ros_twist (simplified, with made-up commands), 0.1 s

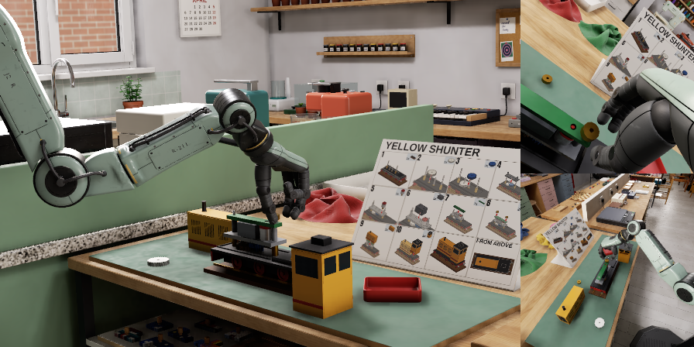R 554 -323 162, 5 -1 -100, 99 -16 5, 31, tips 19 31 149, 31 81 150, 8 81 150, -13 48 80. Camera -829 -1330 532, 78 60 -17, 60 -80 -4

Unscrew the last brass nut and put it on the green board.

twist: {linear: {x: -0.013, y: 0.094, z: 0.001}, angular: {x: 0.00, y: 0.00, z: 0.00}}
gripper: {position: 0.029}
thumb: {thumb_x: 0.000, thumb_y: 0.000, thumb_z: 0.000}
index: {index_x: 0.000, index_y: 0.000, index_z: 0.000}
middle: {middle_x: 0.000, middle_y: 0.000, middle_z: 0.000}
ring: {ring_x: 0.000, ring_y: 0.000, ring_z: 0.000}
